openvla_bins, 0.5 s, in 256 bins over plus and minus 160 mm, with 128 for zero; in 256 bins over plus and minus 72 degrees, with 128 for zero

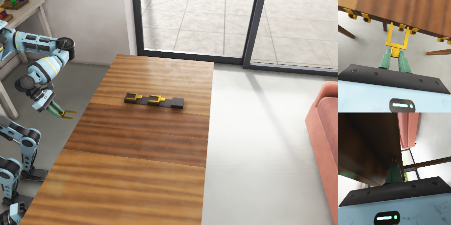R -486 380 1087, 94 -23 25, 0 73 68, 0. L -545 6 1352, 56 66 50, -15 67 -72, 21. Base. Camera 1691, 0 -73 -68

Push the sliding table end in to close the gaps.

73 140 104 127 129 130 0 128 164 128 128 130 129 0 128 128 128
